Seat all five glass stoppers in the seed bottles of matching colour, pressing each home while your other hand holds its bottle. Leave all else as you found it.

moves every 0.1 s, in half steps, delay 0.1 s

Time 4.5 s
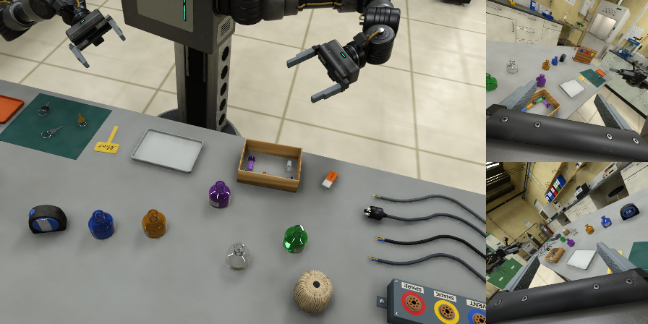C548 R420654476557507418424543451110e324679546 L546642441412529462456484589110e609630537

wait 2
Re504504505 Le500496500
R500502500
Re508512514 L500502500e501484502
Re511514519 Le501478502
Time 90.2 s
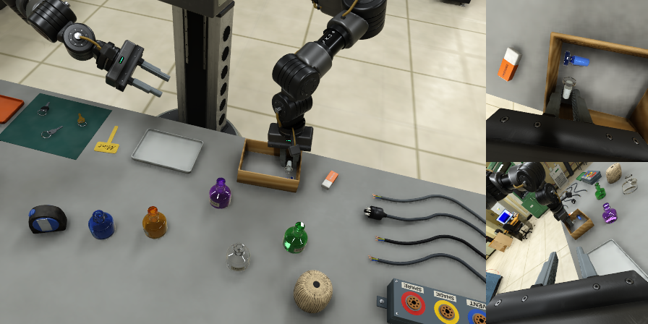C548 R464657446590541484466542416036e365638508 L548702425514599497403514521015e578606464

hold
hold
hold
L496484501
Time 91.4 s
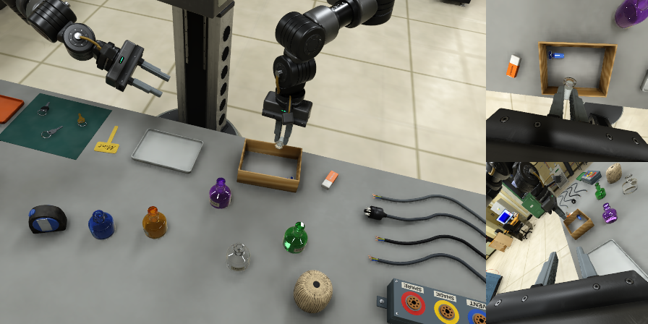C548 R464657446590540484466542416036e365638507 L538680428500600494407502538012e583600469

L426482521494530522500
L428486520494530522500
L428486520492530523500
L428486520491530521500
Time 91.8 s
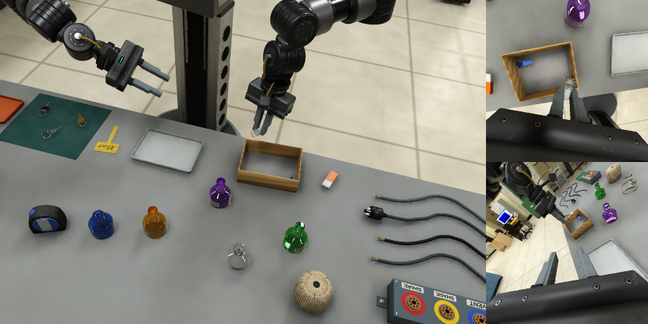C548 R464657446590540484466542416036e365638507 L523676432483598491419491558012e585600470

L428486520488528521500e506498505
L428486520488528521500
L428484520486528522500
L428486520485528521500
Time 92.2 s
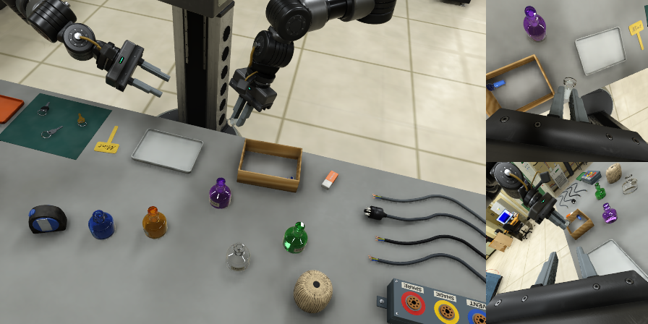C548 R464657446590540484466542416036e365638507 L508673436467594489435486574012e585600471

L428484520485528521500
L428484520482526520500
L428484520482526520500
L428484520481526521500
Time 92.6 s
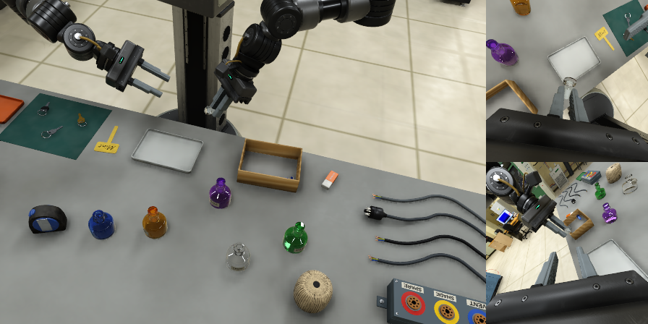C548 R464657446590540484466542416036e365638507 L493670441452586486453488587012e584601470

L430482519480524520500
L434484521481522519500e485498486
L441486518482520516500
L453488514485514513500
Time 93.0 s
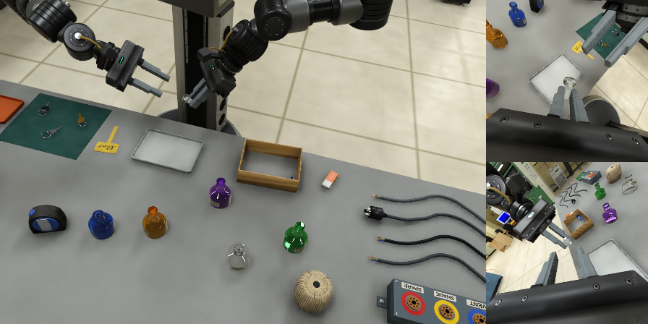C548 R464657446590541484466542416036e365638507 L478667445438577484470495595012e582602467

L465492510490510510500
L482496506
hold
hold
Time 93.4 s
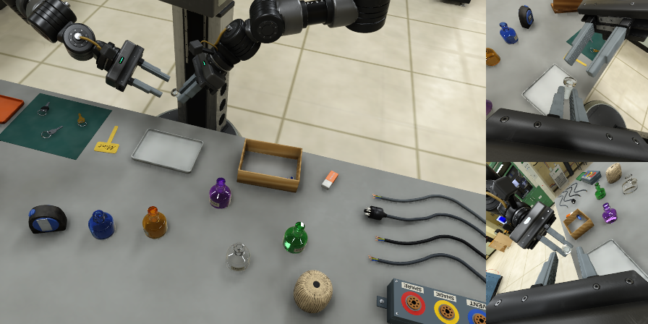C548 R464657446590540484466542416036e365638508 L472666447433572484476500597012e579602465

hold
hold
R516506498
R530512498
R535514497497500500500
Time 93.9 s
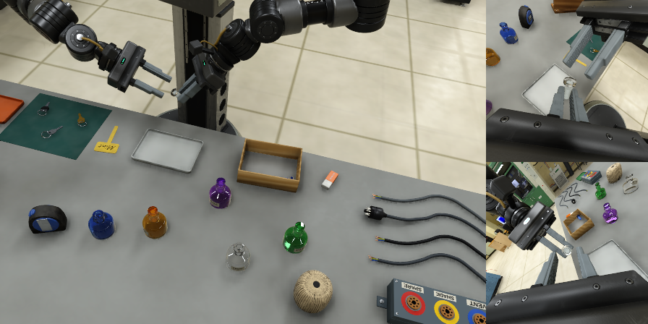C548 R466658446590540484466542416036e366638507 L472665447433573484476500597012e580602465

R529512496
R516506498
R504502499
hold
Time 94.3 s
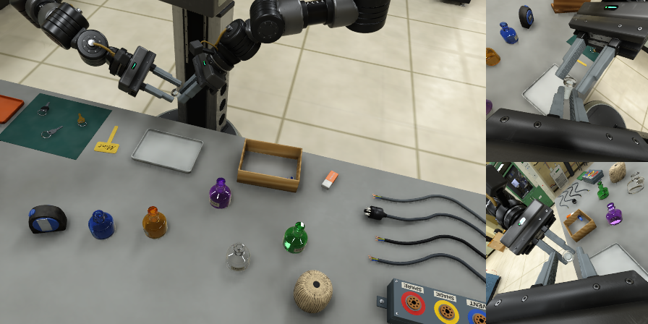C548 R471660445590540483466541415036e371640506 L472666447433572484476500597012e580602465

R500500500500500500464
hold
hold
hold
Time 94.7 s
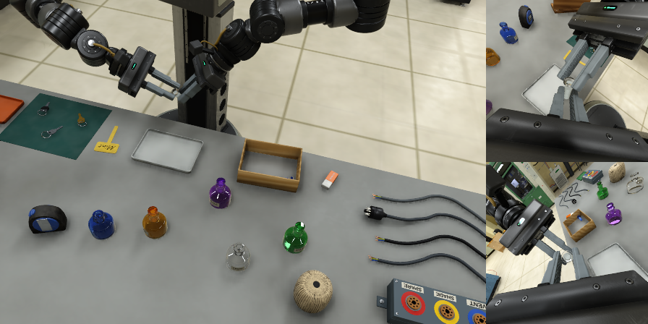C548 R471660445590540483466541415021e371640506 L472666447433572484476500597012e580602465

hold
hold
L499500498500500500510
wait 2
L498500501
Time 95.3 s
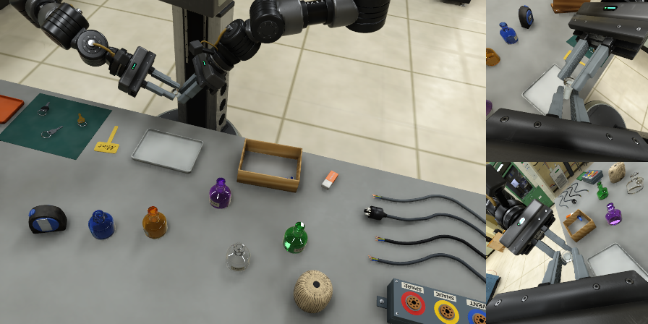C548 R471660445590540483466541415021e371640506 L472665446433572484476500597021e580602465

hold
hold
hold
L514492505
L531484505
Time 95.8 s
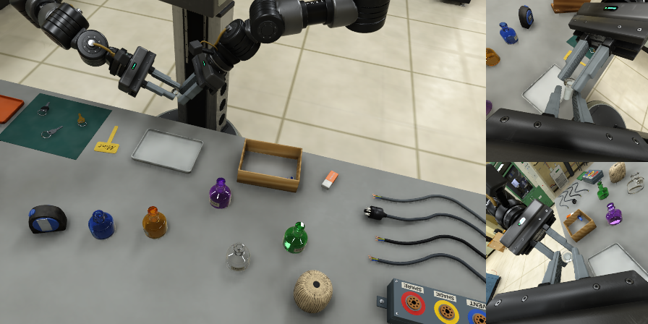C548 R471660445590540483466541415021e371640506 L472665447433573484476500597022e579602465

L551482492500494500500
L562486473500488497540
L554500438502480496540
L540516409504474495540
